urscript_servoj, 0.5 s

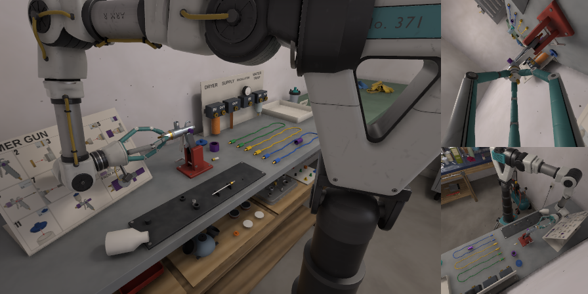R joints 11 97 -90 98 114 -99 81, -203 -571 185, -92 40 0, -38 -89 -25, 21, tips 0 -17 198, 15 9 198, -15 8 198. Torso joints 501. Base. Camera 409 -103 530, -82 -34 -46, -37 93 -2
servoj([0.1982, 1.7012, -1.5766, 1.7115, 1.9867, -1.7309, 1.4135])
rq_move(224)
set_thumb([0.000, -0.017, 0.198])
set_index([0.015, 0.009, 0.198])
set_middle([-0.015, 0.008, 0.198])
set_torso([0.501])
set_base([0.000, 0.000, 0.0000])

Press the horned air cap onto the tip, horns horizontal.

servoj([0.1971, 1.6996, -1.5767, 1.7085, 1.9930, -1.7364, 1.4137])
rq_move(220)
set_thumb([0.000, -0.019, 0.198])
set_index([0.016, 0.010, 0.199])
set_middle([-0.016, 0.009, 0.199])
set_base([0.000, 0.000, -0.0009])
